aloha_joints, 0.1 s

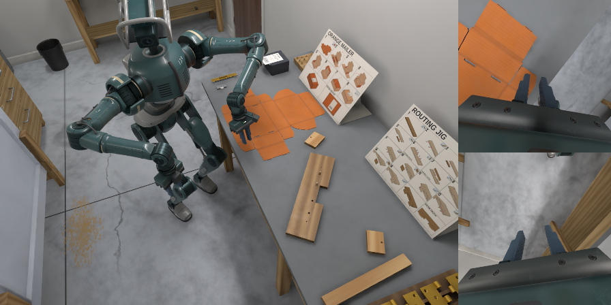R joints 121 59 -124 95 -75 83 22, 471 -350 148, 0 -1 -100, -15 99 0, 41. L joints 102 24 -110 102 -97 68 -107, 487 61 81, 26 -3 -97, -11 -99 0, 20. Torso joints 356. Base. Camera 1165 -683 1176, -48 44 -76, 74 66 -8
[1.780, 0.426, -1.917, 1.774, -1.691, 1.189, -1.872, 0.18, 2.113, 1.024, -2.162, 1.664, -1.312, 1.440, 0.387, 0.37, 0.356, 0.000, 0.000, 0.000]

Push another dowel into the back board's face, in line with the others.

[1.795, 0.462, -1.917, 1.797, -1.685, 1.200, -1.863, 0.18, 2.114, 1.023, -2.162, 1.665, -1.312, 1.441, 0.388, 0.37, 0.356, 0.000, 0.000, 0.000]
